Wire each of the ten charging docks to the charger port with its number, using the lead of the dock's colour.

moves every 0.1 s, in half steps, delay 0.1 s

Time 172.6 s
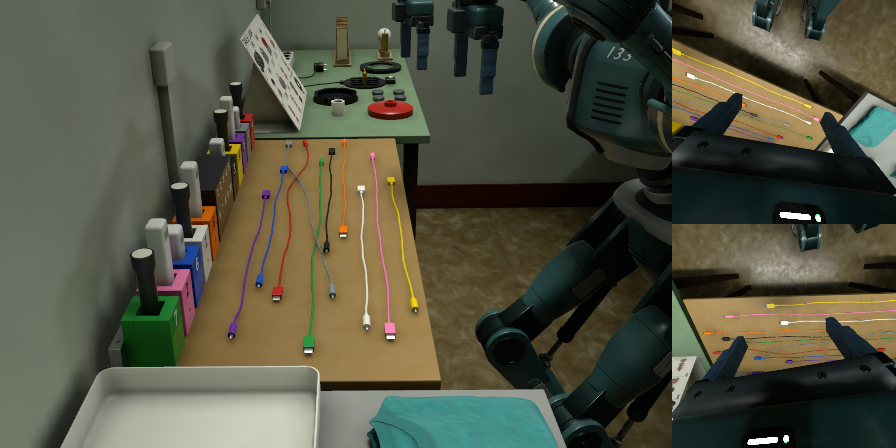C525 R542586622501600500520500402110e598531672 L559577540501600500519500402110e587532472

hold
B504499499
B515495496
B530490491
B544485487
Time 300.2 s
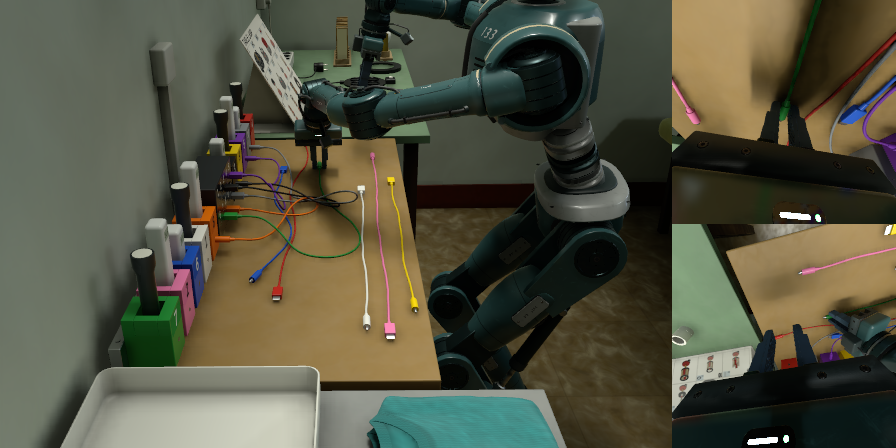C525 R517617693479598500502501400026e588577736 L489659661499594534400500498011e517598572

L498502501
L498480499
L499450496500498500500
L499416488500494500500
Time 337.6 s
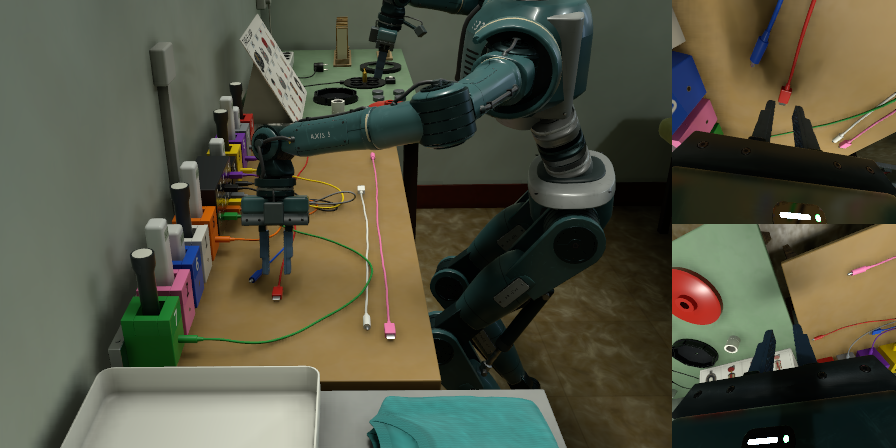C525 R528617720479598503490501400026e604578755 L476652510500594466600500499026e541577499

L499546496
L499532498
L500516500
hold
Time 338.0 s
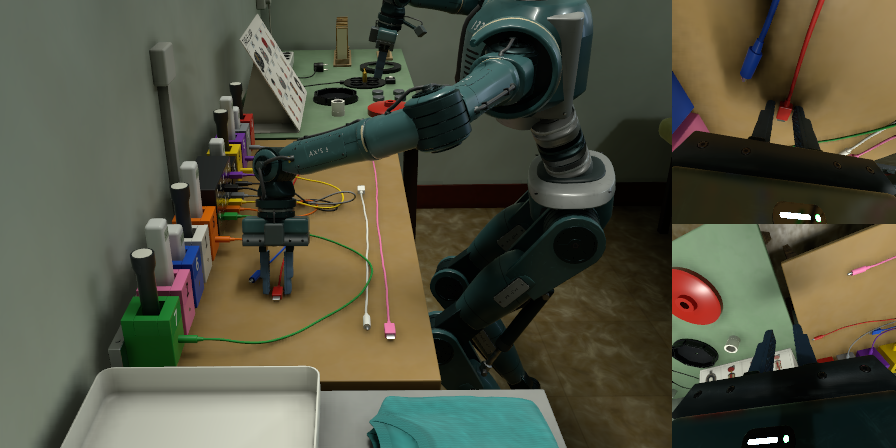C525 R529617720479598503490501400026e604578755 L476659510499594466600500499026e540578500

hold
L502508499500500500475
hold
hold
hold
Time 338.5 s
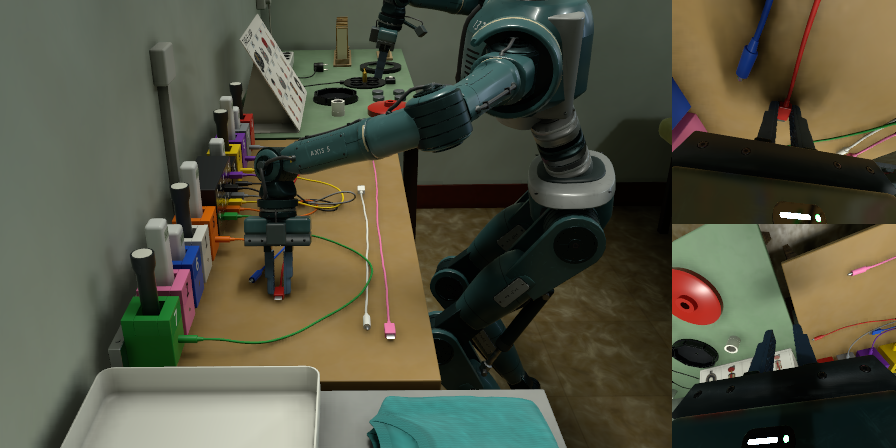C525 R529617720479598503490501400026e604578755 L477659510500594465600500499016e540578500

L494502500
L496482501
L496454501
L499424504500508500500e520484489
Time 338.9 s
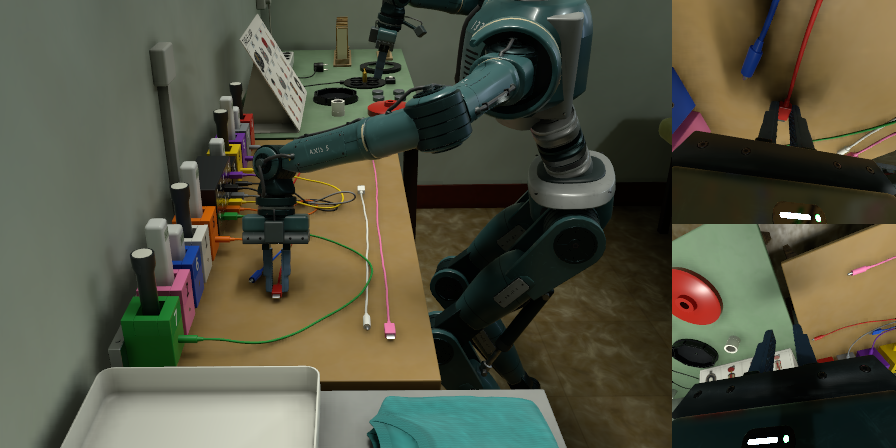C525 R528617720479598503490501400026e604578755 L476653510499594466600500498016e541578499

L498408509500518500500e522482490
L499402513500526500500e522484490
L497404519499532498500e518490491
L497406530499536498500e513490494
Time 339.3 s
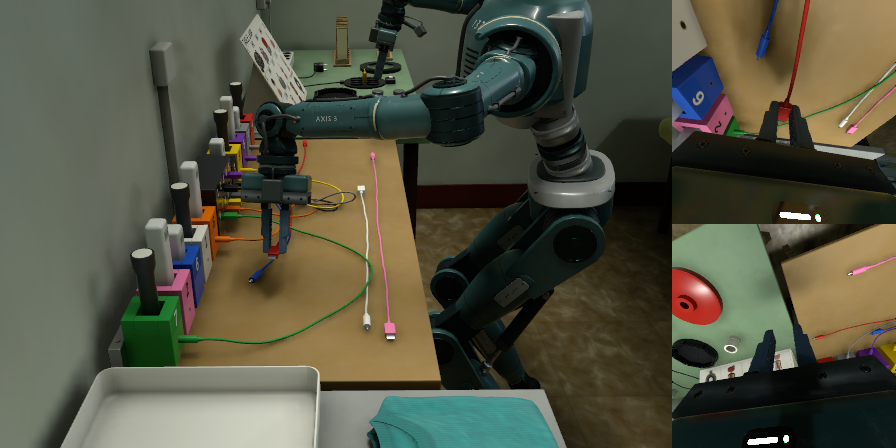C525 R528618720479598503490501400026e604578755 L476635513493594467598500481016e546574497

L495410543500538500500e502488499
L494422557500538500500e491482506
L494436572498538501500
L494452586498538499500
